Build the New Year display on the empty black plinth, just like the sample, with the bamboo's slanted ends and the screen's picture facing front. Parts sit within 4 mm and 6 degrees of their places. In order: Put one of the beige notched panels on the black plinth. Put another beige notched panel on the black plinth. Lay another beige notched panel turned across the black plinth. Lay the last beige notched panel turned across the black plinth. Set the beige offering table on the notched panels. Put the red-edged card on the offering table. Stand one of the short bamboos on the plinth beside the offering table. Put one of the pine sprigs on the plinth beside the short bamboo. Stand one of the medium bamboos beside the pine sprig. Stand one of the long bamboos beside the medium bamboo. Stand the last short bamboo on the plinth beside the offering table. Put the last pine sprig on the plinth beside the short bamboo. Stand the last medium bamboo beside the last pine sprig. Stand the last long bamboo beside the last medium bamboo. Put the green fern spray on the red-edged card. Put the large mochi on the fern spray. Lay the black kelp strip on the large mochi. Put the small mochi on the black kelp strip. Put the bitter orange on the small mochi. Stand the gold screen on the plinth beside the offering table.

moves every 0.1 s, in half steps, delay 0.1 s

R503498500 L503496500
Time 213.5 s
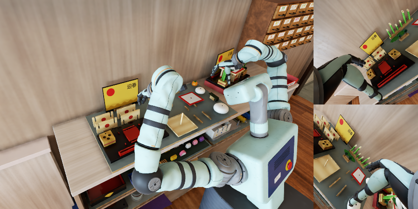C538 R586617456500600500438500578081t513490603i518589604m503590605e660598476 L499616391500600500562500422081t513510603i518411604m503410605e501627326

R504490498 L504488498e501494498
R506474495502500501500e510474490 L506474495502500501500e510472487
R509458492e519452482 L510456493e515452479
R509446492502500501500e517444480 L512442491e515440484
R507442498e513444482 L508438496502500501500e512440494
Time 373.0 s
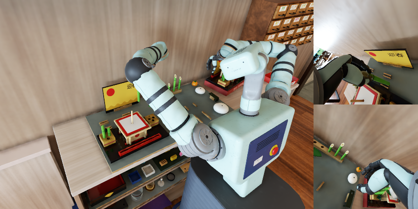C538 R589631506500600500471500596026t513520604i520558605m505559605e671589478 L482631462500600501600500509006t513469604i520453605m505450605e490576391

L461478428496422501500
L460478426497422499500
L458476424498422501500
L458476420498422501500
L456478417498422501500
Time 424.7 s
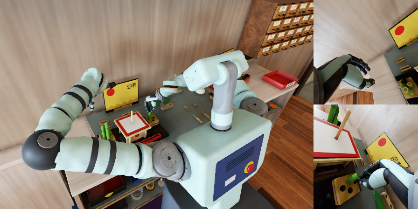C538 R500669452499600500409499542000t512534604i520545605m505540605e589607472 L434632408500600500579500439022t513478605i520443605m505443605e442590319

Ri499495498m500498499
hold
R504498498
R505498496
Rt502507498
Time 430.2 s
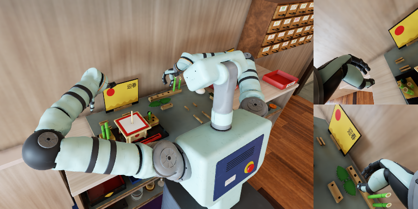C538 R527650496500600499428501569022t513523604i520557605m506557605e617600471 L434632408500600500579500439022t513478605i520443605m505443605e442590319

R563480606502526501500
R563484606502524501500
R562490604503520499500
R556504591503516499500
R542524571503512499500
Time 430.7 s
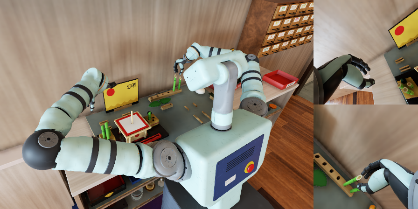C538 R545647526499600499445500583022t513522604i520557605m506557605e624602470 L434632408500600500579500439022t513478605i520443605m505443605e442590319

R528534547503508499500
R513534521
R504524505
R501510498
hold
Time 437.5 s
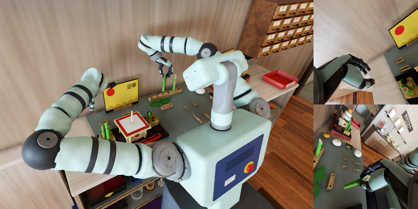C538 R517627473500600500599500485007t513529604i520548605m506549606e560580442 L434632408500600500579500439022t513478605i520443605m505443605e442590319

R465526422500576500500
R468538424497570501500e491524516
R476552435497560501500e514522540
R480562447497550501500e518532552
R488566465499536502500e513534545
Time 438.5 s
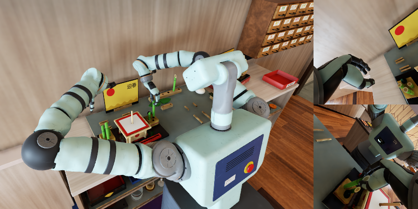C538 R505654449501600500559500419007t513529604i520548605m506549606e556591447 L434632408500600500579500439022t513478605i520443605m505443605e442590319

R504500500t499506498
hold
R504498498t499507498
R504498498
hold
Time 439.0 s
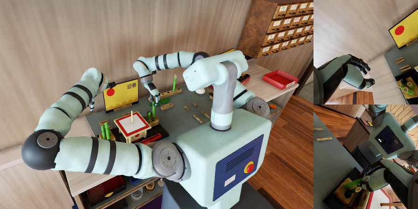C538 R505654450500600500559500419007t512528604i520547604m506549605e556592447 L434632408500600500579500439022t513478605i520443605m505443605e442590319

hold
hold
hold
R507498500
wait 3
R504496498499502502500
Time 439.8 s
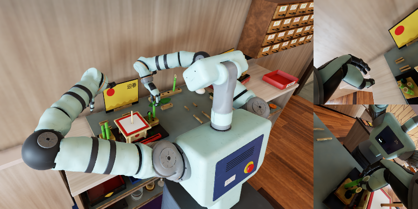C538 R505654450500600500559500419007t512528604i520547604m506549605e556592448 L434632408500600500579500439022t513478605i520443605m505443605e442590319

R504496498498506503500
R505496499497508505500
R504496500497506505500
hold
R504498498499502502500
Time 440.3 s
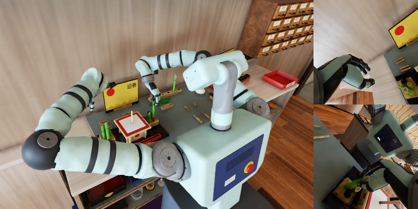C538 R505654450497600498555500416007t512528604i520547604m506549605e559591449 L434632408500600500579500439022t513478605i520443605m505443605e442590319

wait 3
R504496500
hold
hold
Rt501508498i500499500
hold
hold
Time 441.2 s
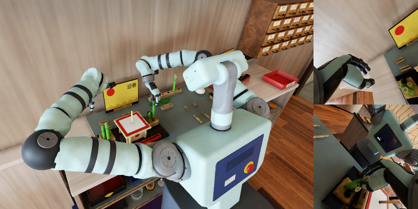C538 R505654450496600498554500416007t512528604i520547605m506549605e559591450 L434632408500600500579500439022t513478605i520443605m505443605e442590319

R504498498
R502498497
hold
R504498498
R504500498
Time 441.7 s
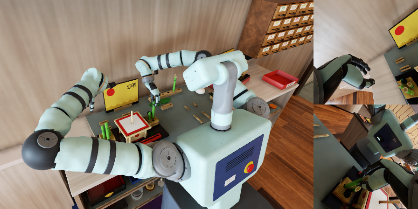C538 R505654449496600498554500416007t513529604i520548605m506549605e559591450 L434632408500600500579500439022t513478605i520443605m505443605e442590319

R505502499
R504506500
R503508499
R503510499t499508497i499497499m499494497
R503510499t499510497i499496499
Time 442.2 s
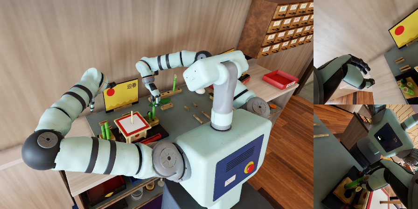C538 R505656449496600498554500416007t513529604i521548605m505548605e559592450 L434632408500600500579500439022t513478605i520443605m505443605e442590319

R503512499t500511497i499495499
R503512499
R503496499i498493498
Rt502509497i497490496m500498500
R504494498
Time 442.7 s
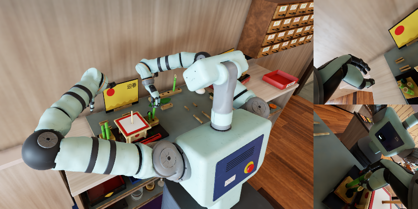C538 R505657449497600498554500416003t511532604i522551606m504544602e558593450 L434632408500600500579500439022t513478605i520443605m505443605e442590319

Ri497488496
hold
hold
R503498499502496497500t503507498i498490497m501501501
R501498498502492492500t503506499i498491497m501502502
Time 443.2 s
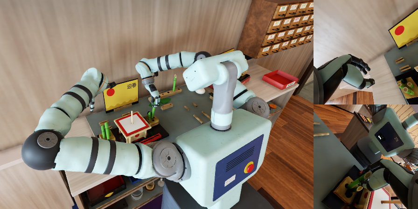C538 R505657449496600498554500416002t511531604i521550606m504543603e559592450 L434632408500600500579500439022t513478605i520443605m505443605e442590319

R498498496503490490500
R498498496504488489500t503506498
R499498497503488490500i497492497m500502501
R501498498502492492500
R504498498503496495500t503507498i497490496m500503501
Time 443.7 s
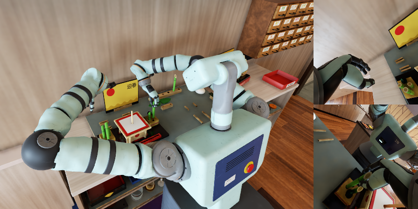C538 R504657449506600500562497422003t512531604i521550606m505543604e552596445 L434632408500600500579500439022t513478605i520443605m505443605e442590319

hold
R505498499500498500500
R504498498500498500500
hold
hold
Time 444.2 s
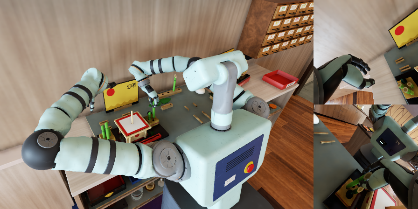C538 R504657449508600502564496423005t512530604i520550606m505544604e550597444 L434632408500600500579500439022t513478605i520443605m505443605e442590319

R504496500
hold
R505498499
hold
hold
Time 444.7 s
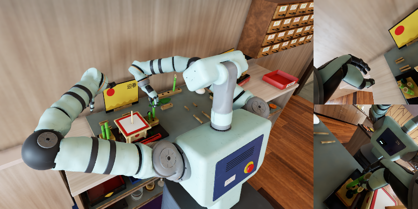C538 R504657449508600502564496423005t512530604i520550606m505545604e550597443 L434632408500600500579500439022t513478605i520443605m505443605e442590319

R502498497
R500498496
hold
hold
R505500499e496514507
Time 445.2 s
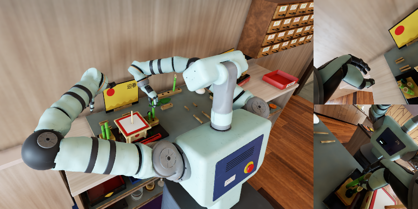C538 R503657449508600502564496423006t512530604i520550606m505546605e550597443 L434632408500600500579500439022t513478605i520443605m505443605e442590319

R505504499e499516509
R505506499e500512504
R506508497499498502500e500510504
R506510497499494502500t504509497i498490496m500499500
R505508499501494503500t504508498i498491497
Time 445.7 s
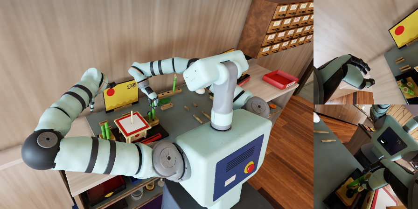C538 R504659449508600502565496424006t512529604i520549606m505546605e550599445 L434632408500600500579500439022t513478605i520443605m505443605e442590319

R505508499501496503500
R507508500501496503500t503508498
R508506498501494503500m500501500
R506506497499494502500
R505508499499494502500
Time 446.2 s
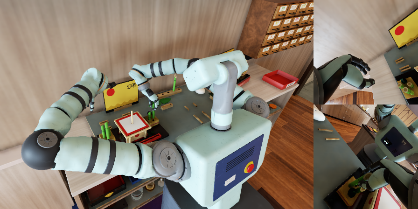C538 R504662449505600502569498428006t513529605i520549606m505546605e551599446 L434632408500600500579500439022t513478605i520443605m505443605e442590319

R505508499501496503500
R505508499501498503500
R505508499
R503508499t502509497m500499500
R504506498
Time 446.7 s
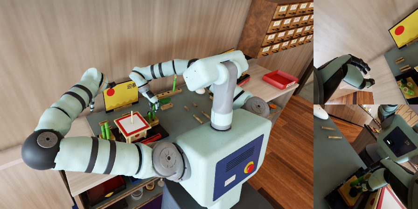C538 R504665449504600502571499430007t513529605i520549606m505546605e551600447 L434632408500600500579500439022t513478605i520443605m505443605e442590319

R504504498t502510497i498490496
hold
hold
R505498499500486500500
R505498499500476500500t502507498i499493498
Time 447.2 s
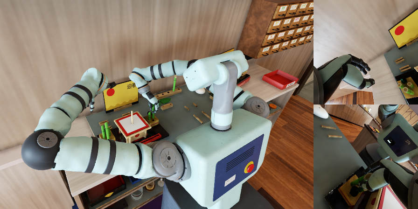C538 R504666449504600502572499431006t513529605i520549606m505546605e551601447 L434632408500600500579500439022t513478605i520443605m505443605e442590319

R504498498500484500500t501503499i500498499
Rt500499500i500501500m500501500
Rt500499500i500501500m500502500
Rt500498500i499502500m500503500
Rt500497500i499502500m500503500
Rt500494500i500506500m500507500
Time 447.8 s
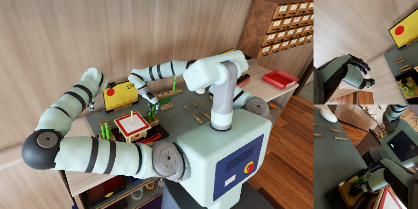C538 R504666449504600503579498438011t513527605i520551606m505548605e550601445 L434632408500600500579500439022t513478605i520443605m505443605e442590319

Rm500508500
Rt500497500
hold
hold
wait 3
R505476499
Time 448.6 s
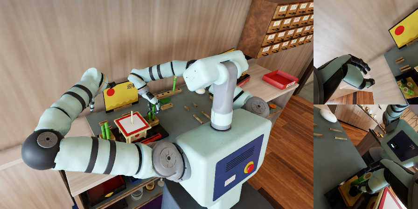C538 R504666449504600503579498438023t512522605i520557606m505556605e550601445 L434632408500600500579500439022t513478605i520443605m505443605e442590319

R505454499
R506442501500504500500
R508442507500510500500
R512450519500518500500
R519460534500526500500
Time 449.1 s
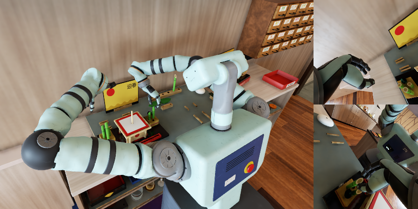C538 R505655450504600502576499435023t512522605i520557606m505557605e551595444 L434632408500600500579500439022t513478605i520443605m505443605e442590319

R529468554499544502500
R536476570499560502500
R538484573500570500500
R536490570500574500500
R533492563501576503500e559502541 Le500498504
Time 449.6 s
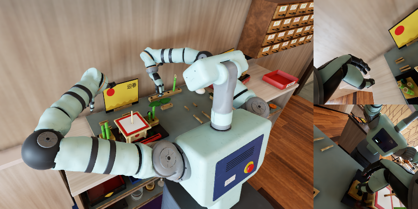C538 R512648465504600500538499408023t512522605i520557606m505557605e563593454 L434632408500600500579500439022t513478605i520443605m505443605e442590319

R532492560501576503500
R529490557502576501500
R529492557502576501500
R530494555501576503500
R529492554501576503500
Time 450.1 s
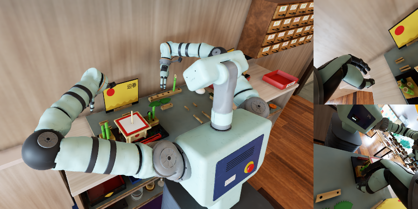C538 R520646483503600499466500406023t512522605i520557606m505557605e582591464 L434632408500600500579500439022t513478605i520443605m505443605e442590319

R528492556500576500500
R528492556500576500500
R528492556502576501500
R529492557503576499500e556492500
R530490559503576499500e551496500
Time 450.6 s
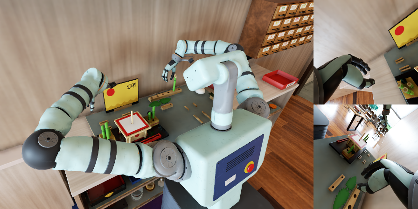C538 R527645499501600498412500453023t512522605i520557606m505557605e601587466 L434632408500600500579500439022t513478605i520443605m505443605e442590319

R530490564502576501500e540496498
R533490570502576501500e531500499
R535494576503574499500e518504501
R535500576504562498500e503506502
R532508568504548498500e492510507
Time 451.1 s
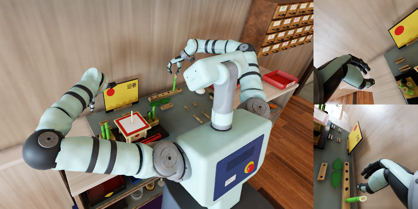C538 R536644518500600498403500524023t512522605i520557606m505557605e612586466 L435632408500600500579500439022t513478605i520443605m505443605e442590319

R521520543503532499500e490510506
R509526519503516499500
R504516505503506499500
R503504499
hold
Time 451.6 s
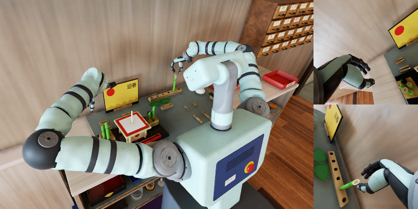C538 R541649528500600500413500549023t512522605i520557606m505557605e611588467 L434632409500600500579500439022t513478605i520443605m505443605e442590319

R502498497
hold
R501498498
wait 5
R499496497
hold
R502496497
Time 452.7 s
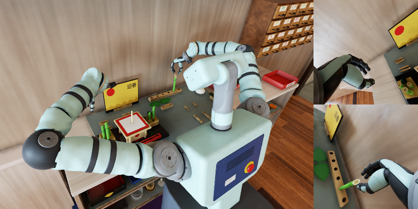C538 R540649528500600500413500549023t512522605i520557606m505557605e611588467 L434632408500600500579500439022t513478605i520443605m505443605e442590319

hold
hold
R501510498
R501526498
R502536497498498499500
